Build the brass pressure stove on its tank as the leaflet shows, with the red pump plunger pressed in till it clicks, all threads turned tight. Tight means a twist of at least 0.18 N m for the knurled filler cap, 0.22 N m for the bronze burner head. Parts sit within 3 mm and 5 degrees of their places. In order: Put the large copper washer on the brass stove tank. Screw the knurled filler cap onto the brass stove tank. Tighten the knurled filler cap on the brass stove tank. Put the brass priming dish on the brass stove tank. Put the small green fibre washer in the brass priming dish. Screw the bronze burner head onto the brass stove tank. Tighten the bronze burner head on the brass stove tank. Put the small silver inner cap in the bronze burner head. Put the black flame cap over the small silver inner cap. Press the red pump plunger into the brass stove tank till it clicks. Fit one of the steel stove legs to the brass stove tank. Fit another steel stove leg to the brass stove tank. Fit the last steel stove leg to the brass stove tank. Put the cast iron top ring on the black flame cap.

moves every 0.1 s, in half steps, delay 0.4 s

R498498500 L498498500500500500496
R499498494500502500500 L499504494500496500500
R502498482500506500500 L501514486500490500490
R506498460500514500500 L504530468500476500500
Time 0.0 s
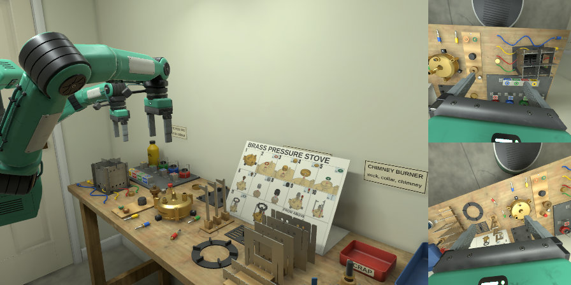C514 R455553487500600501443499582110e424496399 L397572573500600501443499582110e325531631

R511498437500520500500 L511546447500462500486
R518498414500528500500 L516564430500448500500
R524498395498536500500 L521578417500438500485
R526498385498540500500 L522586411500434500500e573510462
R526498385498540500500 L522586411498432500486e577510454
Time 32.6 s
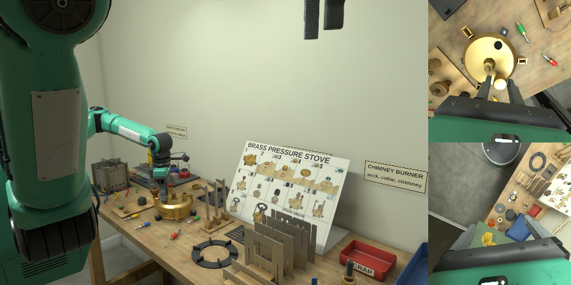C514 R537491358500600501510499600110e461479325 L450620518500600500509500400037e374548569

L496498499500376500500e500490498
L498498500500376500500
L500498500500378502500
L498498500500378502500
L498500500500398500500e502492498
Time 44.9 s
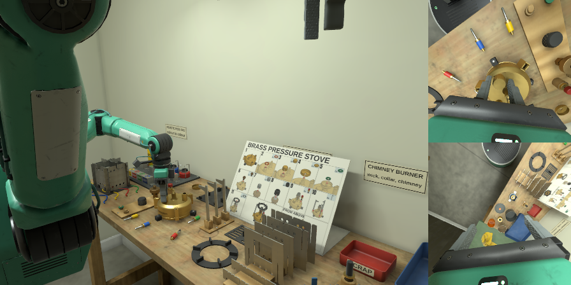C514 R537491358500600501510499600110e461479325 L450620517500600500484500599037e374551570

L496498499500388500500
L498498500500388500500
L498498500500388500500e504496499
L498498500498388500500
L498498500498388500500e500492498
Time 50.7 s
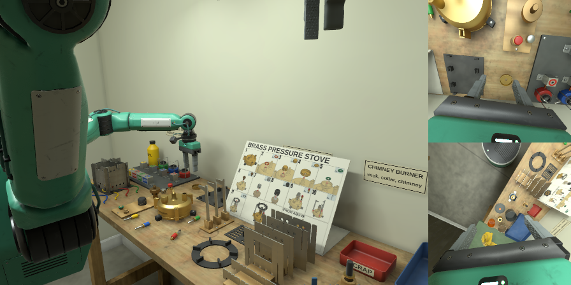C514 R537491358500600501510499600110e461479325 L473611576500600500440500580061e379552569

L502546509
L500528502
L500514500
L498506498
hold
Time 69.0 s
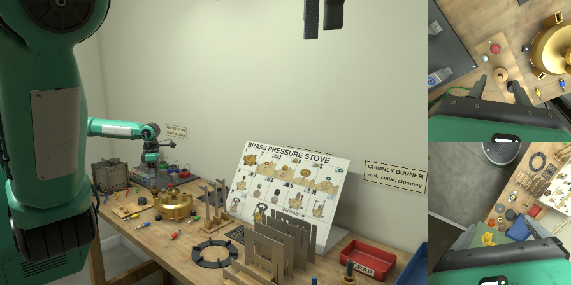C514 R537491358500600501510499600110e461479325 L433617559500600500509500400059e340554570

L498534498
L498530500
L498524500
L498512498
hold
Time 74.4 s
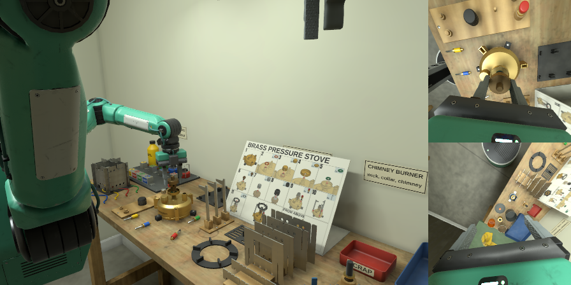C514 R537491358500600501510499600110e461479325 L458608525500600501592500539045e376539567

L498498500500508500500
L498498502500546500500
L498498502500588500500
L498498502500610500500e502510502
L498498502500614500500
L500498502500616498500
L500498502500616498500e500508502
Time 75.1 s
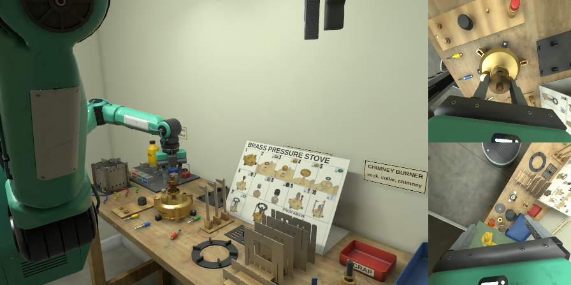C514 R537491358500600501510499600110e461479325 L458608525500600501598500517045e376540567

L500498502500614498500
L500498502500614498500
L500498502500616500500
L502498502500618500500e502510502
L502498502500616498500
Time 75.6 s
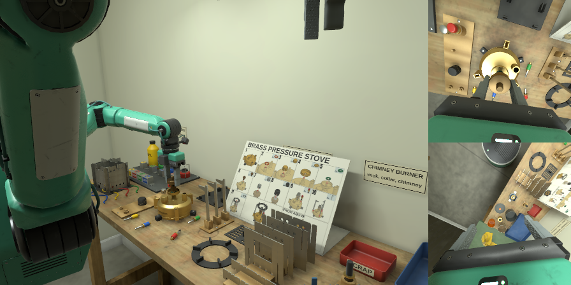C514 R537491358500600501510499600110e461479325 L458608525499600501565501424045e376542568

L502498502498616498500
L502498502498616500500e504510501
L502498502500614500500
L502498502498614500500e502504500
L502498500498616500500
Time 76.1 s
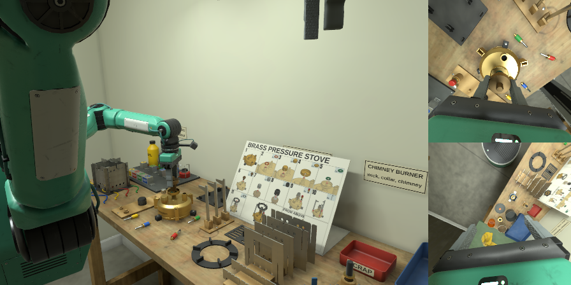C514 R537491358500600501510499600110e461479325 L458608525499600501467501406045e376545569

L502498500500616500500
L502498500500616500500e504508501
L502498500500614500500
L500498500500614500500
L500498500500616500500e502504500
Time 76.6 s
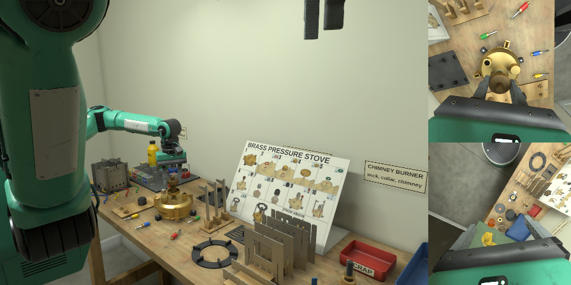C514 R537491358500600501510499600110e461479325 L458608525500600501402500481045e376547569

L500498500500616500500
L500498500500614500500
L500498500500616500500e504508501
L500498500500616500500
L498498500500608500500
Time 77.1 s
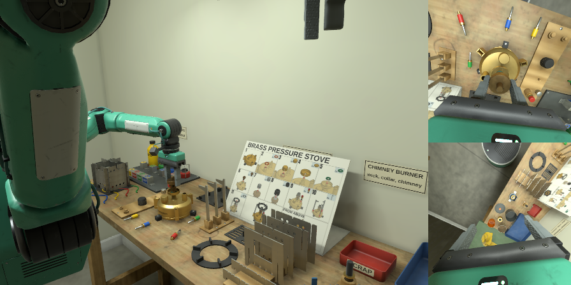C514 R537491358500600501510499600110e461479325 L458608525500600501434499575045e376550569

L498498500500568500500
L498498500500528500500
hold
hold
L498498500500500500510
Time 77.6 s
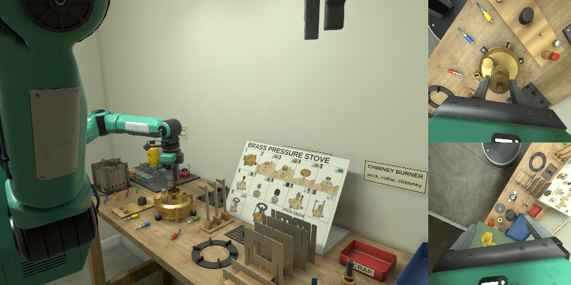C514 R537491358500600501510499600110e461479325 L458608525499600501527499596045e376552570

hold
hold
L498498500
L498498500500490500500e500494500
L498498502500450500500e498490500
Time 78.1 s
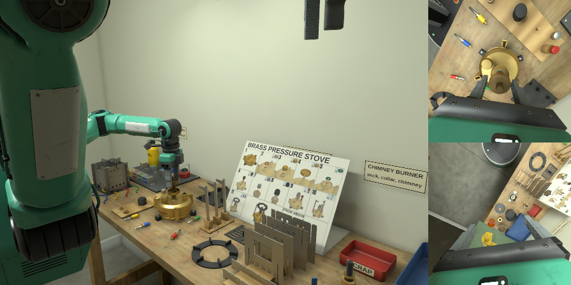C514 R537491358500600501510499600110e461479325 L458608525499600501532499595055e376552570

L498498502500406498500
L498500502500384500500
L498498500500378500500e500492500
L498498500500378500500
L496498497500376500500
L496500499500376500500e502494498
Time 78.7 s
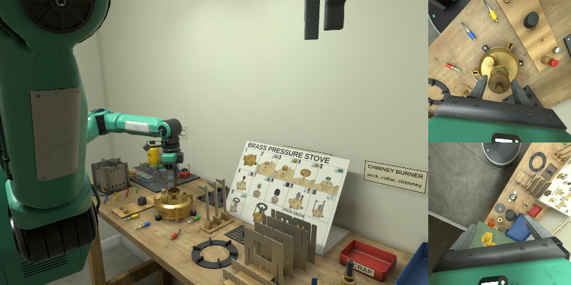C514 R537491358500600501510499600110e461479325 L458608525500600501498499600055e376551569

L498500500500376500500
L498498500500378500500e502492498
L498498500500378498500
L498498500500378498500e503488496
L498500500500378500500
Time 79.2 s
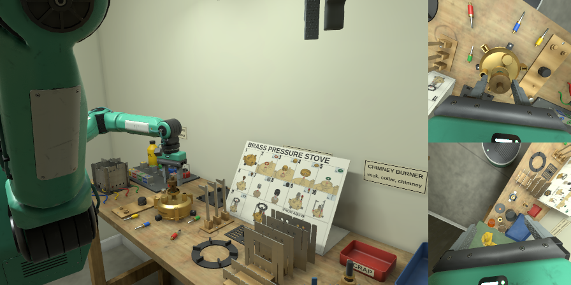C514 R537491358500600501510499600110e461479325 L458608525499600501409499541055e376549569

L498498500500378500500
L498498500500376500500e500488498
L498498500500378500500
L498498500500378500500
L498498500500378500500
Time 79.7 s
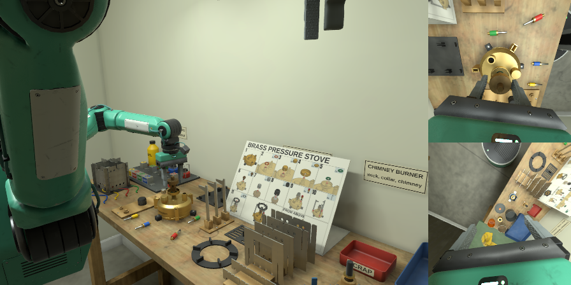C514 R537491358500600501510499600110e461479325 L458608525500600501422500437055e376547569

L498498500500378500500e500488498
L496498499500378500500
L496498497500378500500
L498500500500378500500e503488496
L500498500502378500500
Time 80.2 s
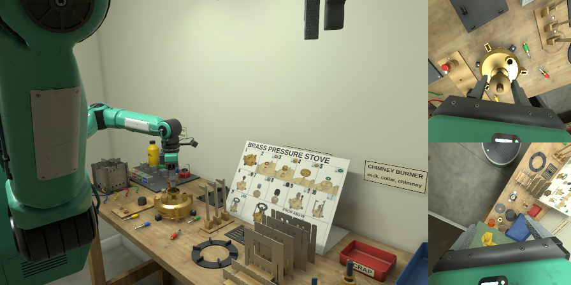C514 R537491358500600501510499600110e461479325 L458608525500600501523501403055e376545569

L498498500502376500500
L496500499500378500500
L498498500500376500500e503486496
L498498500500386500500
L498498500500426500500
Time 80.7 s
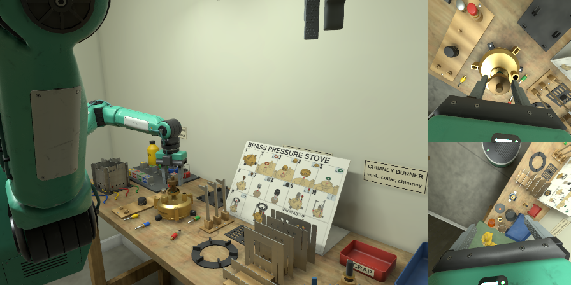C514 R537491358500600501510499600110e461479325 L458608525500600501598500478055e376541568

L498498500500472500482
hold
hold
hold
L500498502500510498500
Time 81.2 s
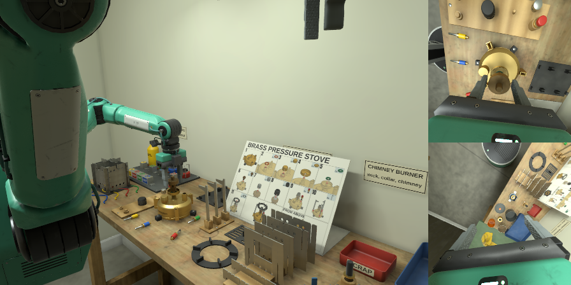C514 R537491358500600501510499600110e461479325 L458608525500600501572500569055e376538567

L500498502500550498500
L500498502500596500490e502508502
L500498502500620498500
L500498502500624498500
L500498502500624500500e502512502
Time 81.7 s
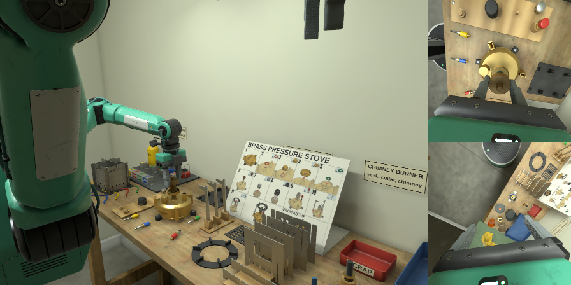C514 R537491358500600501510499600110e461479325 L458608525499600501573500569045e376539567

L500498502500626498500
L500498502500626498500e500510502
L500498502500626500500
L500498502500624500500
L500498502498626500500e502512502
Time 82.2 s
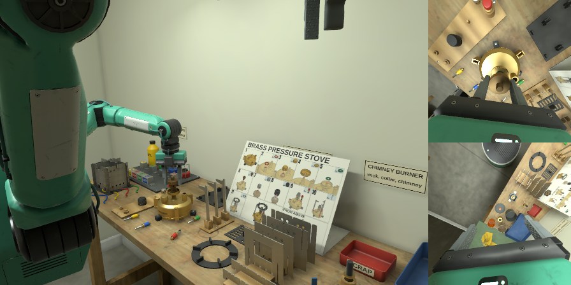C514 R537491358500600501510499600110e461479325 L458608525499600501597501477044e376541568

L500498502498626500500
L500498502498624498500
L500498502498626498500e500508500
L500498500498626500500
L500498500500626500500
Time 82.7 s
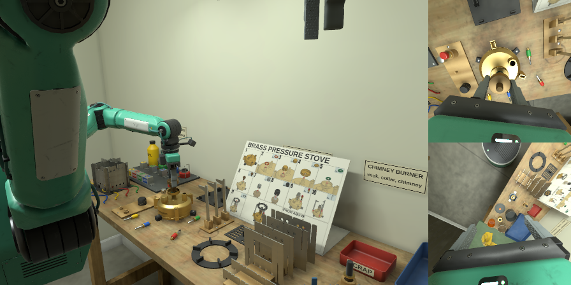C514 R537491358500600501510499600110e461479325 L458608525499600501522501402044e376544568

L500498500500624500500e502510502
L500498500500624500500
L500498500500626500500
L500498500500626500500e504510501
L500498500500626500500
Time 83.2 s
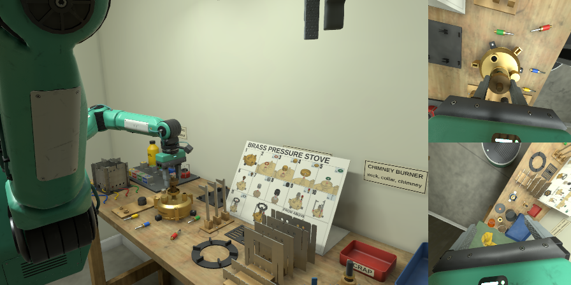C514 R537491358500600501510499600110e461479325 L458608525500600501421501438044e376547569

L500498502500624500500e502506500
L500498502500626500500
L500498502500626500500
L500498502500624500500e502504500
L500498502500626500500
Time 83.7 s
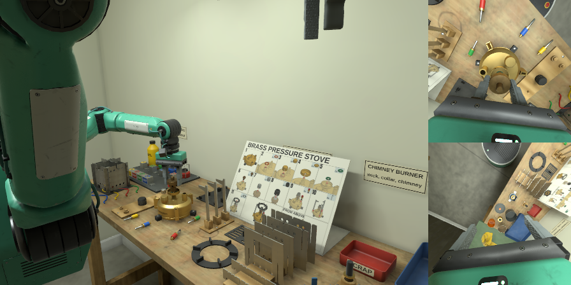C514 R537491358500600501510499600110e461479325 L458608525500600501410500544044e376549569

L500498502500618500500
L500498502500574500500
L500498502500530500500
hold
hold
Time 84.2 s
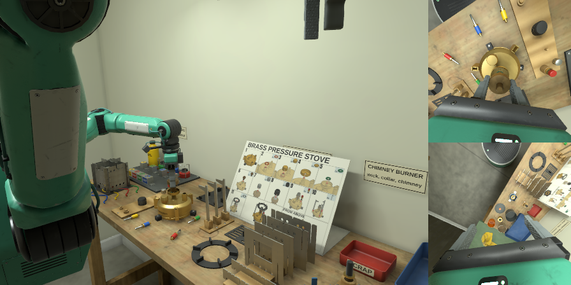C514 R537491358500600501510499600110e461479325 L458609525500600501501499600044e376551570

L498498500500500500500
hold
hold
hold
L498498500500500500510
hold
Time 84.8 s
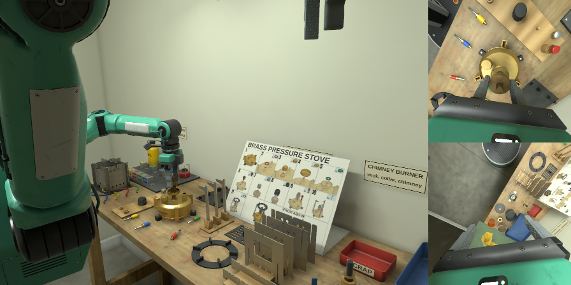C514 R537491358500600501510499600110e461479325 L458609525500600501533500595044e376552570

hold
hold
L498500500500498500500
L498498502500462500500
L498498502500414500500
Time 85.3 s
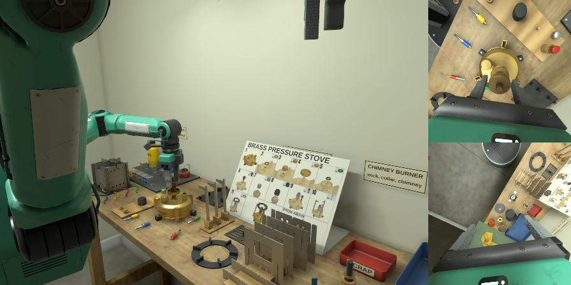C514 R537491358500600501510499600110e461479325 L458608525500600501533500595054e376552570

L498498500500386500500e502492498
L498498500500378500500
L498498500500376500500
L496500499500376500500e505492497
L498500500500376500500
L498498500500376500500
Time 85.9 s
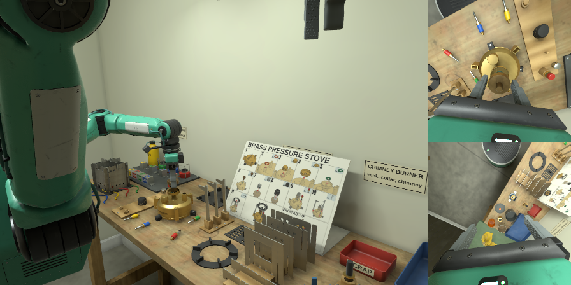C514 R537491358500600501510499600110e461479325 L458608525500600501471499596054e376552570

L498498500500378500500e502492498
L496498499500376500500
L498498500500378500500
L498498500500378500500e502492498
L498498500500376500500
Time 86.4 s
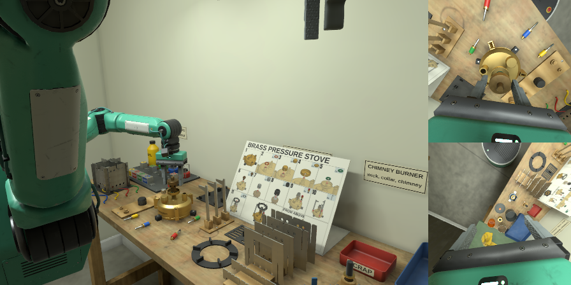C514 R537491358500600501510499600110e461479325 L458609525500600501401499515054e376550569

L498498500500376500500
L498500500500376500500e500488498
L498498500500378500500
L498498498502378500500
L498498498500376500500
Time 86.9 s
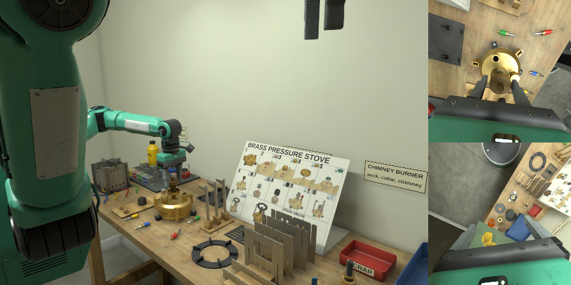C514 R537491358500600501510499600110e461479324 L458608525499600501443500418054e376548569

L498498500500376500500e500490498
L496498501500378500500
L496498499502378500500
L498498500500378500500e503486496
L498498500500378500500
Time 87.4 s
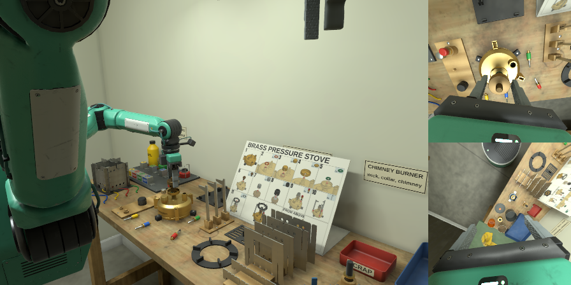C514 R537491358500600501510499600110e461479325 L458608525500600500550500413054e376545569

L498498500500378500500
L498500500500378500500
L498500500500380500500
L498498500500418500500e503486496
L498498500500464500482
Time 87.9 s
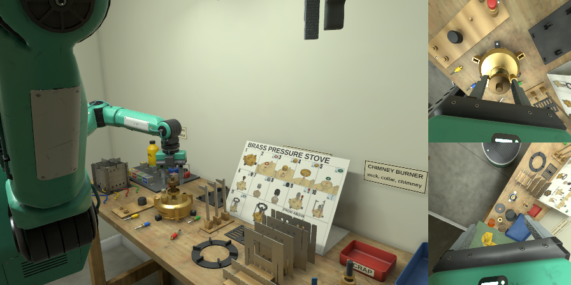C514 R537491358500600501510499600110e461479325 L458608525500600501600500506054e376542568

hold
hold
hold
L498500500500504500500
L498500500500540500500
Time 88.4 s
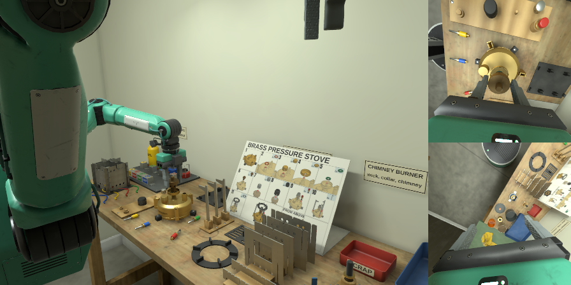C514 R537491358500600501510499600110e461479325 L458608525500600501572500570045e376539567

L498500502500588500500
L498500502500616500500
L500500502500622500500e502510502
L500500502500624500500
L500500502500624500500
L500500502500624500500e502510502
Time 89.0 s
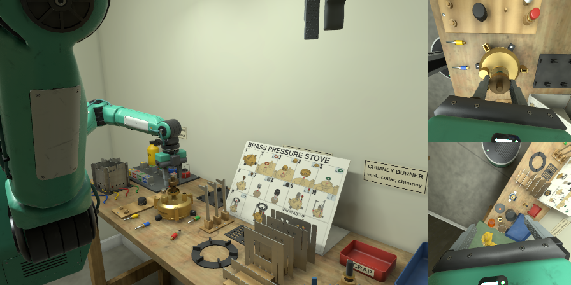C514 R537491358500600501510499600110e461479325 L458608525500600501589500545045e376541568

L500500502500624498500
L500500502500624498500
L500500502500624498500e500510502
L500500502500624498500
L500500500500624500500
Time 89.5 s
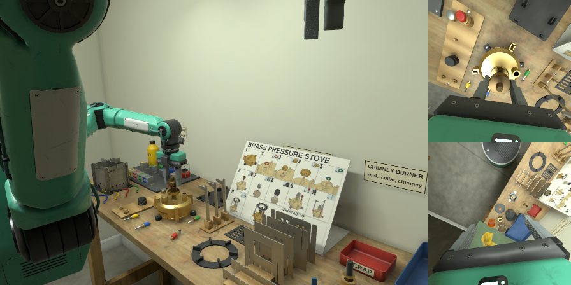C514 R537491358500600501510499600110e461479325 L458608525499600501580501440045e376544568

L500500500500624500500e502510502
L500500500498624500500
L500500500498624500500
L500500500498624500500e500508502
L500500500498624500500
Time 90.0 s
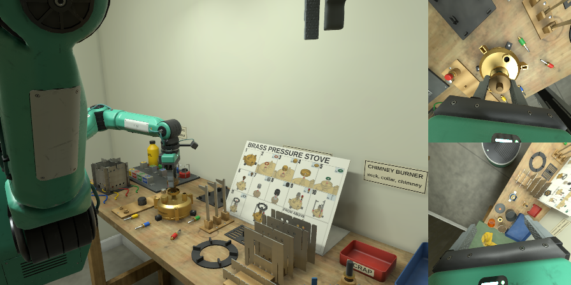C514 R537491358500600501510499600110e461479325 L458608525499600501481501402045e376547569

L500500500500626500500
L500500500500624500500e500508502
L500500500500622500500
L498500500500622500500
L498500500500624500500e502506500
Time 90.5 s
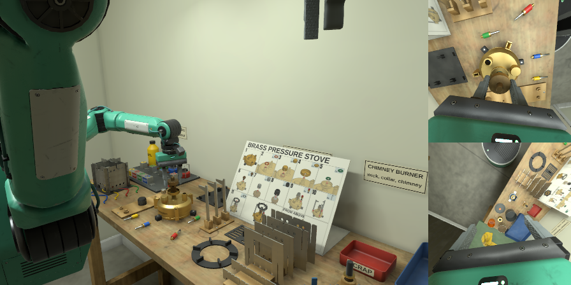C514 R537491358500600501510499600110e461479325 L458609525500600501403500475045e376549569

L498500500500624500500
L498500502500622500500
L498500502500622500500e502508500
L498500502500620500500
L498500502500584500500
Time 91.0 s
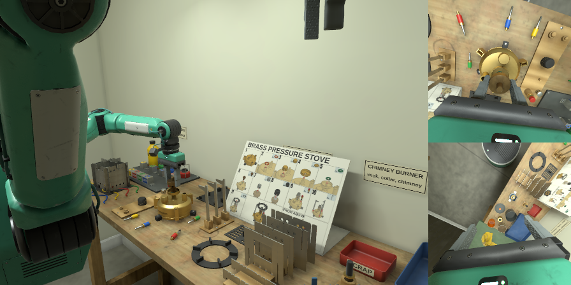C514 R537491358500600501510499600110e461479325 L458609525500600501436499577045e376551569

L498500502500534500500
hold
L498498502500500500500
L498498502500500500510
L498498502500500500509
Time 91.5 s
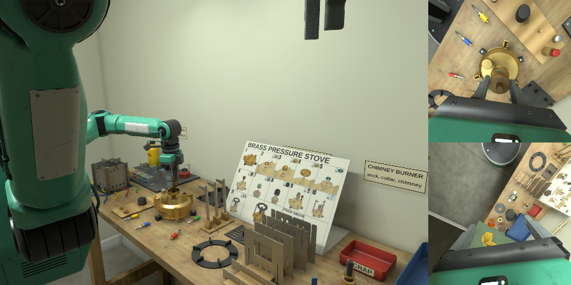C514 R537491358500600501510499600110e461479325 L458609525500600501531499595045e376553570

hold
hold
L498498500500496500500
L498500500500462500500
L498500498500418500500e500492500
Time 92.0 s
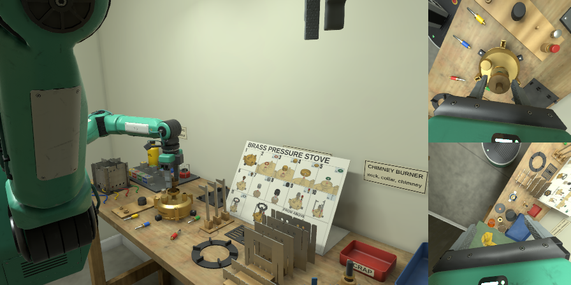C514 R537491358500600501510499600110e461479325 L458609525500600501534499594054e376553570

L498498498500392500500
L498496500500388500500
L498500500500386500500e500494500
L498500500500386500500
L498498500500386500500
